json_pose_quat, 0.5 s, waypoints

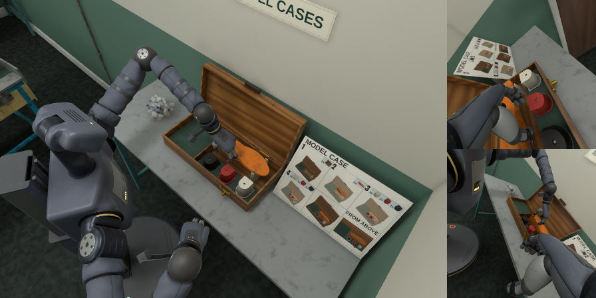R 310 -280 271, 0 0 -100, 34 94 0, 76, tips 15 1 125, 21 92 126, 4 93 126, -12 93 122, -27 92 108. L 524 80 151, 1 12 -99, -64 76 9, 51, tips 15 -14 124, 24 -80 125, 6 -80 125, -10 -40 66, -22 -39 59. Base. Camera 321 -561 1122, 18 56 -81, 95 -30 0
{"right": {"position": [0.310, -0.280, 0.271], "rotation": [0.002, -0.172, -0.985, -0.001], "gripper": 0.076, "thumb": [0.015, 0.001, 0.125], "index": [0.021, 0.092, 0.126], "middle": [0.004, 0.093, 0.126], "ring": [-0.012, 0.093, 0.122], "little": [-0.027, 0.092, 0.108]}, "left": {"position": [0.524, 0.080, 0.151], "rotation": [0.023, -0.339, 0.939, 0.055], "gripper": 0.051, "thumb": [0.015, -0.014, 0.124], "index": [0.024, -0.080, 0.125], "middle": [0.006, -0.080, 0.125], "ring": [-0.010, -0.040, 0.066], "little": [-0.022, -0.039, 0.059]}, "base": [0.000, 0.000, 0.000]}

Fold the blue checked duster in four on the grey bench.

{"right": {"position": [0.309, -0.280, 0.271], "rotation": [0.001, -0.172, -0.985, -0.001], "middle": [0.004, 0.092, 0.126], "little": [-0.027, 0.094, 0.108]}, "left": {"position": [0.485, 0.177, 0.151], "rotation": [0.040, -0.396, 0.912, 0.101], "gripper": 0.050, "thumb": [0.015, -0.013, 0.124], "ring": [-0.010, -0.040, 0.067], "little": [-0.021, -0.039, 0.059]}}
